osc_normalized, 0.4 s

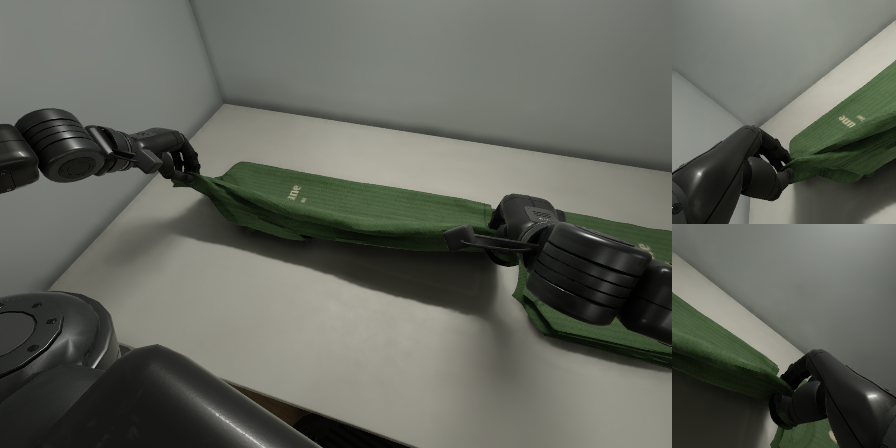R 452 -36 147, 25 5 -97, 95 19 25, 1, tips 16 42 123, 21 58 126, 4 58 126, -13 51 122, -27 53 109. L 344 520 143, 19 3 -98, -96 -19 -20, 0, tips 17 -42 122, 22 -58 126, 4 -57 125, -12 -52 122, -28 -54 109. Base. Head 29 49. Camera 86 40 557, 54 31 -78, 48 -88 -3

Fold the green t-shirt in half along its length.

[-0.013, -0.003, -0.033, 0.002, 0.008, 0.000, 1.00, 0.000, 0.000, 0.000, 0.000, 0.000, 0.000, 0.000, 0.000, 0.000, 0.000, 0.000, 0.000, 0.000, 0.000, 0.000, -0.017, 0.000, -0.031, 0.005, 0.004, 0.000, 1.00, 0.000, 0.000, 0.000, 0.000, 0.000, 0.000, 0.000, 0.000, 0.000, 0.000, 0.000, 0.000, 0.000, 0.000, 0.000, 0.000, 0.000, 0.000, 0.000, 0.000]
